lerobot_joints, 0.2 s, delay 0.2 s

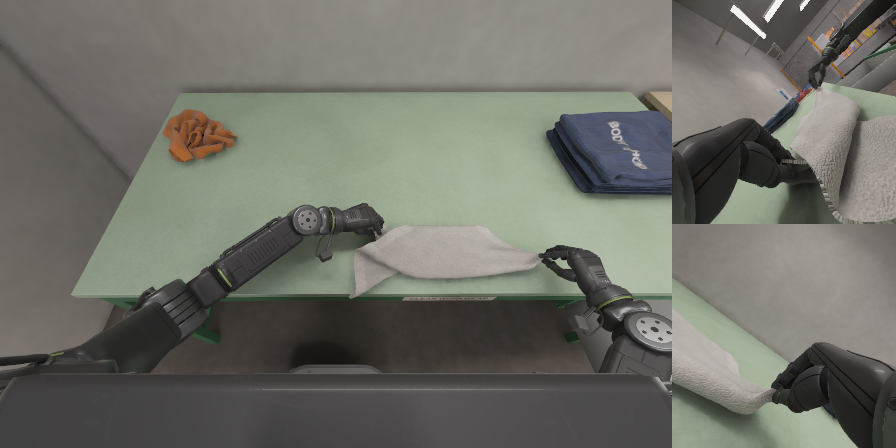R joints -20 16 48 98 92 -52 -65, 384 -482 857, 61 14 -78, 79 0 62, 0, tips 11 33 105, 19 43 106, 4 44 107, -11 39 102, -23 40 92. L joints 29 17 -55 83 87 -33 -59, 470 -104 833, 13 -53 -84, -21 81 -55, 0, tips 13 -32 105, 18 -43 106, 4 -41 106, -10 -39 102, -23 -40 92. Torso joints 755. Base. Head 0 57. Camera 122 -2 1411, 54 0 -84, 0 -100 0
{"right_j1.pos": -19.6, "right_j2.pos": 15.5, "right_j3.pos": 47.6, "right_j4.pos": 98.1, "right_j5.pos": 92.1, "right_j6.pos": -52.2, "right_j7.pos": -65.2, "right_grip.pos": 0, "right_thumb_x.pos": 11.0, "right_thumb_y.pos": 32.8, "right_thumb_z.pos": 104.6, "right_index_x.pos": 18.6, "right_index_y.pos": 43.3, "right_index_z.pos": 105.9, "right_middle_x.pos": 4.1, "right_middle_y.pos": 44.2, "right_middle_z.pos": 107.5, "right_ring_x.pos": -10.9, "right_ring_y.pos": 38.8, "right_ring_z.pos": 102.4, "right_little_x.pos": -23.3, "right_little_y.pos": 39.7, "right_little_z.pos": 91.8, "left_j1.pos": 29.0, "left_j2.pos": 16.8, "left_j3.pos": -54.6, "left_j4.pos": 83.3, "left_j5.pos": 86.9, "left_j6.pos": -32.8, "left_j7.pos": -59.4, "left_grip.pos": 0, "left_thumb_x.pos": 13.0, "left_thumb_y.pos": -31.6, "left_thumb_z.pos": 105.3, "left_index_x.pos": 18.2, "left_index_y.pos": -43.2, "left_index_z.pos": 105.9, "left_middle_x.pos": 4.4, "left_middle_y.pos": -41.0, "left_middle_z.pos": 105.5, "left_ring_x.pos": -10.3, "left_ring_y.pos": -38.5, "left_ring_z.pos": 102.5, "left_little_x.pos": -23.4, "left_little_y.pos": -39.7, "left_little_z.pos": 91.8, "t1.pos": 754.5, "forward.pos": 0.0, "left.pos": 0.0, "turn_left.pos": 0.0, "pan.pos": 0.0, "tilt.pos": 57.2}

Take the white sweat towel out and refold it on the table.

{"right_j1.pos": -19.6, "right_j2.pos": 15.5, "right_j3.pos": 47.6, "right_j4.pos": 98.1, "right_j5.pos": 92.1, "right_j6.pos": -52.1, "right_j7.pos": -65.2, "right_grip.pos": 0, "right_thumb_x.pos": 18.5, "right_thumb_y.pos": 71.2, "right_thumb_z.pos": 80.5, "right_index_x.pos": 14.7, "right_index_y.pos": 20.0, "right_index_z.pos": 93.6, "right_middle_x.pos": 4.1, "right_middle_y.pos": 29.4, "right_middle_z.pos": 98.8, "right_ring_x.pos": -10.9, "right_ring_y.pos": 38.6, "right_ring_z.pos": 102.3, "right_little_x.pos": -23.2, "right_little_y.pos": 39.9, "right_little_z.pos": 91.8, "left_j1.pos": 29.7, "left_j2.pos": 20.9, "left_j3.pos": -53.4, "left_j4.pos": 88.2, "left_j5.pos": 86.7, "left_j6.pos": -34.6, "left_j7.pos": -55.8, "left_grip.pos": 0, "left_thumb_x.pos": 18.5, "left_thumb_y.pos": -72.4, "left_thumb_z.pos": 79.6, "left_index_x.pos": 14.8, "left_index_y.pos": -19.3, "left_index_z.pos": 92.9, "left_middle_x.pos": 4.4, "left_middle_y.pos": -29.0, "left_middle_z.pos": 98.5, "left_ring_x.pos": -10.2, "left_ring_y.pos": -38.4, "left_ring_z.pos": 102.5, "left_little_x.pos": -23.4, "left_little_y.pos": -39.7, "left_little_z.pos": 91.8, "t1.pos": 754.5, "forward.pos": 0.0, "left.pos": 0.0, "turn_left.pos": 0.0, "pan.pos": 0.0, "tilt.pos": 57.2}
